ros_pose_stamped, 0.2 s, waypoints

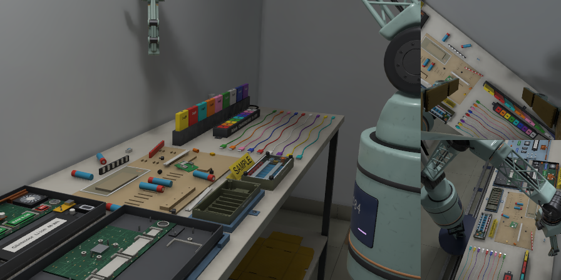R 601 -633 1127, -1 0 -100, 0 -100 0, 176. Base. Camera 602 984 1299, -11 -95 -28, -99 11 2
pose: {position: {x: 0.6007, y: -0.6334, z: 1.1274}, orientation: {x: 1.000, y: 0.000, z: -0.003, w: 0.001}}
gripper: {position: 0.1759}
base: {forward: 0.0000, left: 0.0000, turn_left: 0.000}

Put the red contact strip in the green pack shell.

pose: {position: {x: 0.6011, y: -0.6331, z: 1.1272}, orientation: {x: 1.000, y: 0.000, z: 0.000, w: 0.000}}
gripper: {position: 0.1760}
base: {forward: -0.0149, left: -0.0246, turn_left: 0.039}
